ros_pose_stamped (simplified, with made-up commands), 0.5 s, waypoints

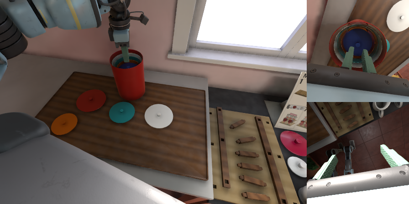R 328 -302 317, 0 0 -100, 1 -100 0, 110. L 612 336 207, 0 0 -100, -86 -50 0, 21. Base. Head 24 52. Camera 200 31 543, 56 25 -79, 41 -91 0
right_pose: {position: {x: 0.3277, y: -0.3019, z: 0.3168}, orientation: {x: -1.000, y: -0.004, z: -0.002, w: 0.001}}
right_gripper: {position: 0.1100}
left_pose: {position: {x: 0.6125, y: 0.3356, z: 0.2067}, orientation: {x: -0.867, y: 0.499, z: -0.002, w: 0.001}}
left_gripper: {position: 0.0215}
base: {forward: 0.0000, left: 0.0000, turn_left: 0.000}
head: {pan: 0.419, tilt: 0.905}

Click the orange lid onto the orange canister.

right_pose: {position: {x: 0.3277, y: -0.3018, z: 0.3167}, orientation: {x: -1.000, y: -0.004, z: -0.002, w: 0.001}}
left_pose: {position: {x: 0.5517, y: 0.3704, z: 0.2378}, orientation: {x: -0.867, y: 0.499, z: -0.001, w: 0.001}}
head: {pan: 0.419, tilt: 0.903}
